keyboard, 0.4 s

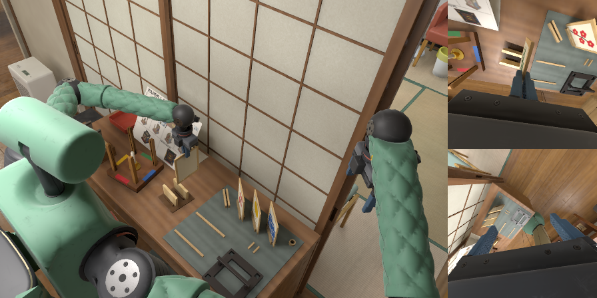R 374 712 569, 0 100 0, 9 0 -100, 110. L -120 1088 1038, 2 100 -1, 71 -2 -70, 4. Camera 1392, 3 71 70, 100 -4 0

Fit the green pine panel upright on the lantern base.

L> a64 r20 w34 i1 e16 x4
